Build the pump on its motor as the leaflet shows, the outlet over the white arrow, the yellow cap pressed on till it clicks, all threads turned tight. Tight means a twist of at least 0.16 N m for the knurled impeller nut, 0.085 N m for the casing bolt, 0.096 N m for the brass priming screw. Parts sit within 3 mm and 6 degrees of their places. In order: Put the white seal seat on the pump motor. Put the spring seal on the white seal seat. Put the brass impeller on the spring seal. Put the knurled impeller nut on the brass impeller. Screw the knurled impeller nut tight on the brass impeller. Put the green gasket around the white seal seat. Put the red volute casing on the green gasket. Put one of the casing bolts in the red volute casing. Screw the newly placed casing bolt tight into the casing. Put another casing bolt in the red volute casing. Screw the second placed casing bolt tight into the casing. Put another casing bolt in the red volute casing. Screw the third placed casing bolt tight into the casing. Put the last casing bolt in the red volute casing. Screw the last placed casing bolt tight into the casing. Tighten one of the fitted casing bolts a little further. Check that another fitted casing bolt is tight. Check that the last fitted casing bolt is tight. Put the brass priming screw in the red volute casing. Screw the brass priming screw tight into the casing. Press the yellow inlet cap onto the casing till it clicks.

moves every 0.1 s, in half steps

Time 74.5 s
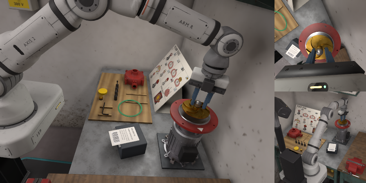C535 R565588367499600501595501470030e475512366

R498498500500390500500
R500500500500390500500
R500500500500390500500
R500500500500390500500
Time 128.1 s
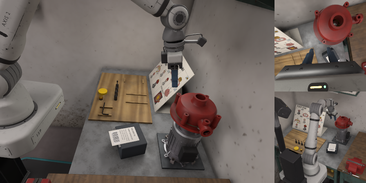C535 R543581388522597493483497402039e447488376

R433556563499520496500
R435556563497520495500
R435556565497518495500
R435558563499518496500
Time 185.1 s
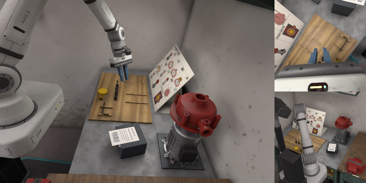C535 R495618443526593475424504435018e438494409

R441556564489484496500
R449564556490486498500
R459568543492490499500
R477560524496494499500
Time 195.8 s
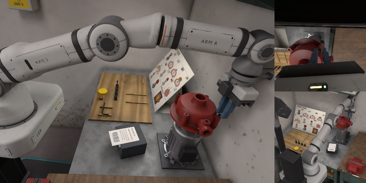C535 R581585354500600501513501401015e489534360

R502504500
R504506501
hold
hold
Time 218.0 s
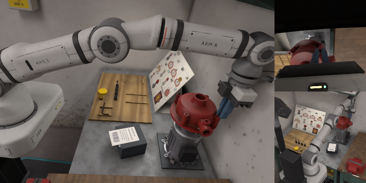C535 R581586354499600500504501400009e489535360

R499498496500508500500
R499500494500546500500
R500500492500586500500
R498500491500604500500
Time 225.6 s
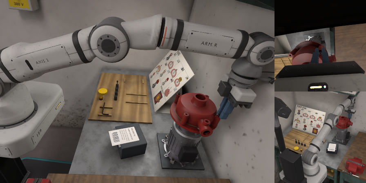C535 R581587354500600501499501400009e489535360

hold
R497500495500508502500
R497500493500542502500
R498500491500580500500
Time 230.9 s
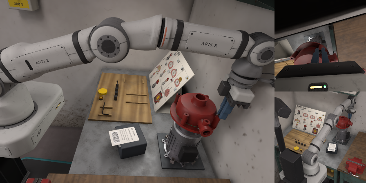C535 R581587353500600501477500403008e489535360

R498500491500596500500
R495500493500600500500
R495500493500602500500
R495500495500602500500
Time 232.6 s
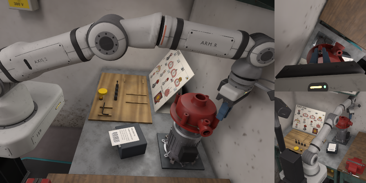C535 R580587352500600501427500431013e488533359

R503500505500382500500
R501500504500390500487
R501500504500430500500
R500498502
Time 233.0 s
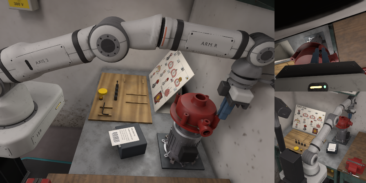C535 R581587353500600501483501402009e489535360

hold
R498498498498508500500
R497498495498546500500
R497498493500588500500
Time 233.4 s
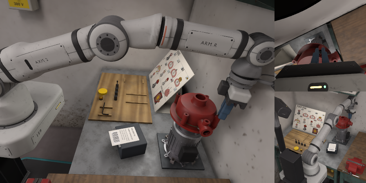C535 R581587353500600500461500408008e489534360

R495498493500608500500
R495498495500614500500
R494498497500614500500
R494498497500606500510
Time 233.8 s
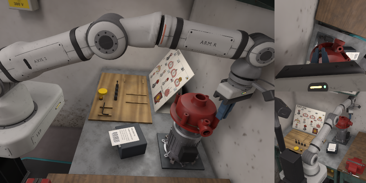C535 R580587352500600500405500468008e488533359

R496498499500566500505
hold
R500500500
R500500500500492500500
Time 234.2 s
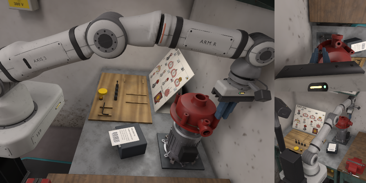C535 R580587352500600500401500485013e488532359

R502500500500450500500
R504500501500406500500
R504500503500386500500
R503500505500382500500
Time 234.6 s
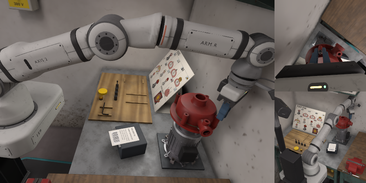C535 R581587352500600500433500426013e488533359

R501498504500380500500
R501500504500388500487
R501500504500432500500
R500500502500476500500
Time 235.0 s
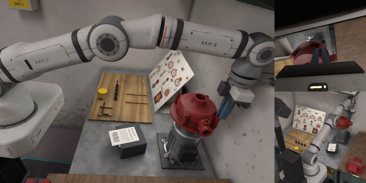C535 R581587354500600501490501400009e489534360

hold
R498500498500508502500
R499500496500550502500
R497500493500596500500
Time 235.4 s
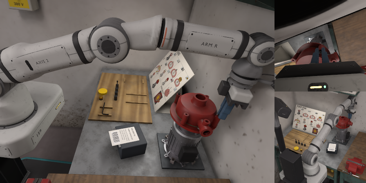C535 R581587353499600501466500406008e489535360

R497500493498616500500
R495500493498618500500
R495500495500618500500
R495500495500610500510
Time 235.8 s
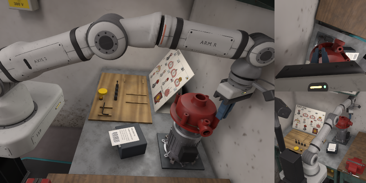C535 R580587352500600501406500466008e488533359

R496500497500570500505
hold
hold
hold
R500498500500500500500
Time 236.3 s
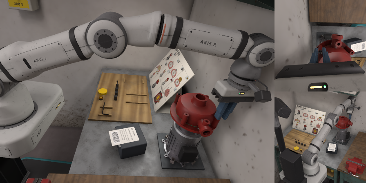C535 R580587352500600500401500486013e488532359

hold
hold
R502500502500454500500
R502500502500406500500
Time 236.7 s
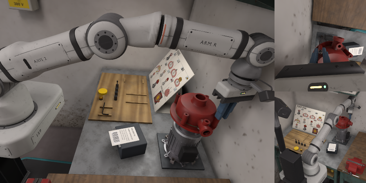C535 R580587352500600501407500463013e488533359

R504502503500388500500
R504500503500388500500
R503500505500388500500
R501500504500396500486
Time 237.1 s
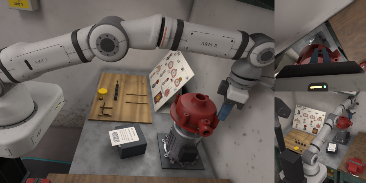C535 R581587353500600500465500406013e489534359

R499500504500434500500
hold
R498498498
R498498498500508500500
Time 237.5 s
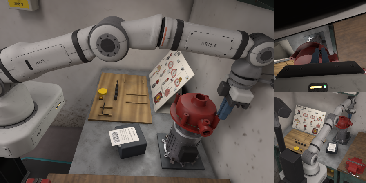C535 R581587353500600501483501401009e489535360

R497498495500548500500
R497498493500590500500
R495498493500608502500
R495498495500612502500
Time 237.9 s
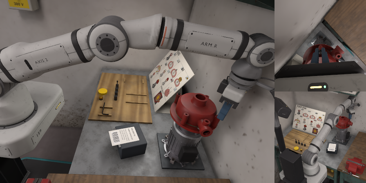C535 R581587353499600501428500431008e489534359

R495498495498614500500
R494498497498606500510
R496498497500566500505
hold
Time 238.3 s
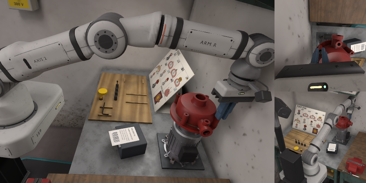C535 R580587352499600501401499485008e488532359

hold
hold
hold
hold
hold
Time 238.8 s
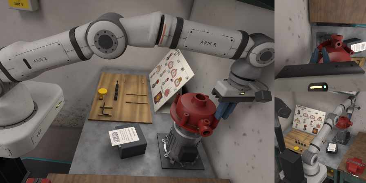C535 R580587352499600501401500485013e488532359

R500502502500460500500
R501502504500418500500
R503500505500402500500
R503500505500402500500
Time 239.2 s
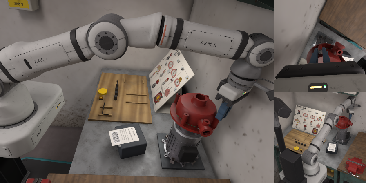C535 R580587353499600500425500434013e488533359

R501500504500402500500
R499502504500408500486
R500502502500444500500
R500502500500480500500
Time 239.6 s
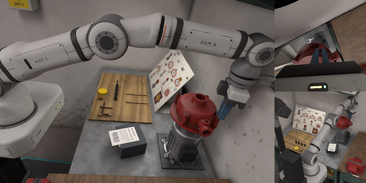C535 R580587353500600500469500405009e488533360

hold
R498502498500508500500
R499502496500550500500
R497502495500596500500
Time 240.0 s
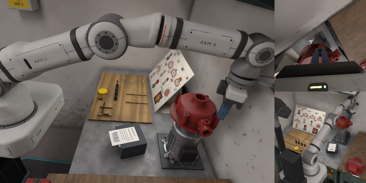C535 R580587353500600501447501415008e488533360

R497502495500618502500
R497502495500612502510
R497500495500572500505
R498500498
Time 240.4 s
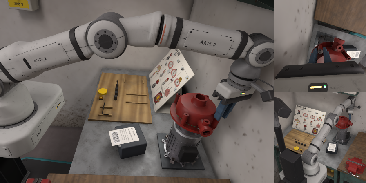C535 R580587352500600501407500464018e488532359

hold
hold
R500500500
R500500500500492500500
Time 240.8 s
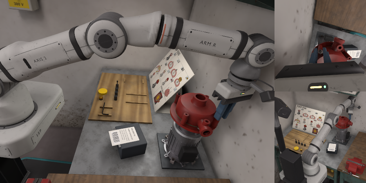C535 R580588352500600501407500463017e488532359

R502500500500452500496
R502498502500408500500
R501498504500386500500
R501498504500390500490
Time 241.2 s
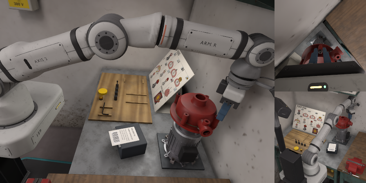C535 R580587353499600501450500413016e488533360

R502500500500430500500
R500500500500482500500
R498500498500546500500
R497500495500594500500
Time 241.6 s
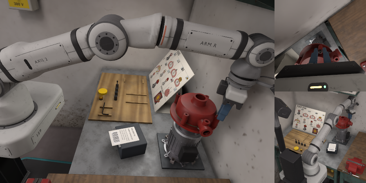C535 R580587353500600501446500416016e488533360

R497500495500614500500
R496498497498610500506
R498498500498570500500
hold
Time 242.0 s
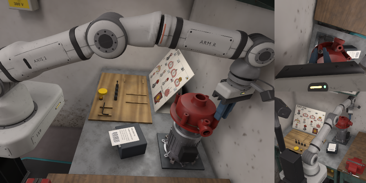C535 R580587352500600500407500464017e488532360

R500500500
hold
hold
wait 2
R502498500500452500500
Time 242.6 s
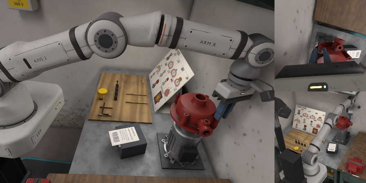C535 R580587352500600500407500464017e488532359

R504498503502402500500
R504500503502384500500
R502500502500390500487
R500500502500430500500
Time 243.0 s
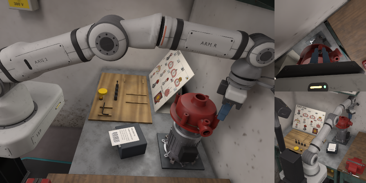C535 R581587353500600501459500409013e489534360

hold
R498500498500496500500
R498500498500508500500
R497500495500550500500
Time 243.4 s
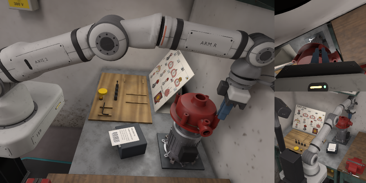C535 R581587353500600501468501405009e489534360

R497500495500596500500
R495500495500616500500
R495500495500612502510
R496500497500572502505
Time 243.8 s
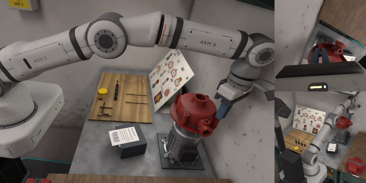C535 R580587353500600501411500454011e488532359

R498500498498528500500
R500500500
R500500500500492500500
R502500500500450500500
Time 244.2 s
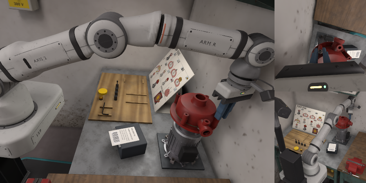C535 R580587352500600500407500463014e488532359

R502500502500406500500
R503500505500386500500
R501500504500390500486
R502500502500430500500
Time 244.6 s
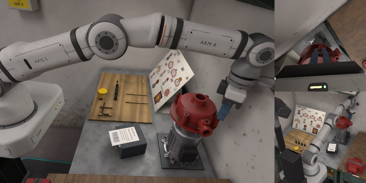C535 R580587353500600500458500409011e488533360

R500500500500474500500
hold
R498500498500508500500
R499500496500550500500
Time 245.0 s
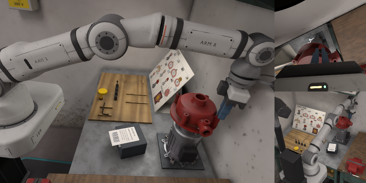C535 R581587353500600501467501405008e488533360

R497500495500596500500
R497500495500616502500
R497500495500612502510
R499500496498572500504
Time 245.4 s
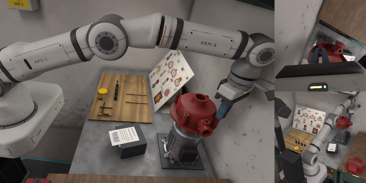C535 R580587353499600501411500454009e488533359

R498500498
R498500500500504500500
hold
hold
hold
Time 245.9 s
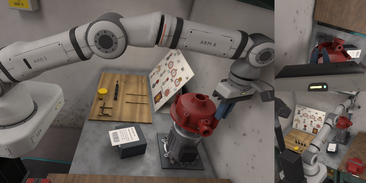C535 R580587352499600500406500465013e488532359

R500484500501500494500
R500468500500500488500
R498460500500498476500
R489464502500496469506
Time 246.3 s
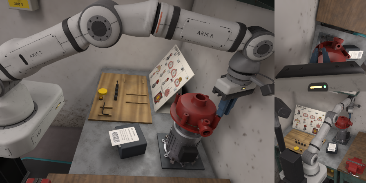C535 R580582352509600501407509464013e482522359

R453464501499490475500
R414466500496484487500
R395470505497480495500
R394480513496476501500
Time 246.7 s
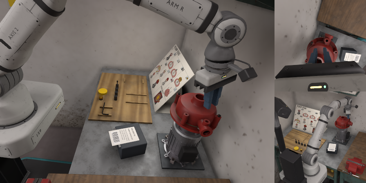C535 R564575353522598501413519454019e462499361

R399496530495474503500
R407512550495474505500
R422528569495476505500
R436540582495478505500
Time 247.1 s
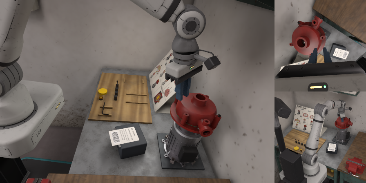C535 R544578363520598501423516438019e447488365

R445548585495478505500
R449548586497478506500
R449548586497478506500
R449548586497478506500
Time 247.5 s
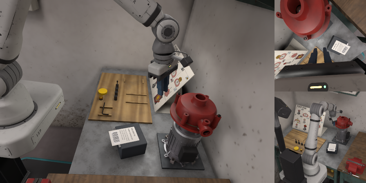C535 R533588382516599500434511426019e443486372

R447548586497478506500
R447548586499478506500
R449548586499478506500
R449548586497478506500
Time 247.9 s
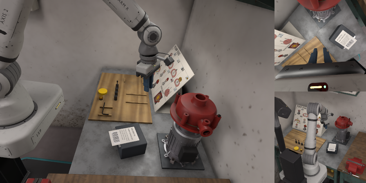C535 R521599400512599500447507416019e443487379

R447548586497478506500
R447546586499478506500
R447548586499478504500
R447548586499478504500
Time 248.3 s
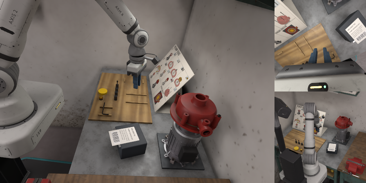C535 R510609419509600500462503408019e444489389

R449548586499478506500
R449548586501478506500
R449548586501476504500
R447548586499476504500
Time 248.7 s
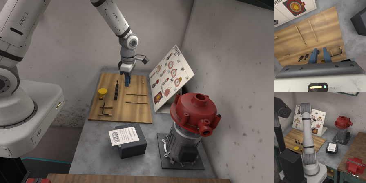C535 R499620438505600500478501402019e445494401

R447548586499478506500
R447548586501478506500
R450546582501480504500
R453542575501480504500
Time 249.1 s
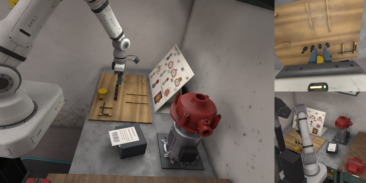C535 R488630456501600500494500400019e445501414

R465534557501484504500
R479524535502492502500
R491512515502496500500
hold
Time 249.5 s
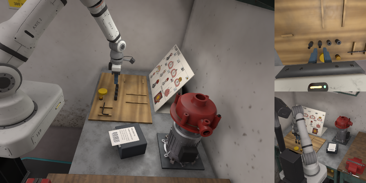C535 R483636465500600500502500400019e445506421

R500500500
hold
R500502500
R500508500
R502518498
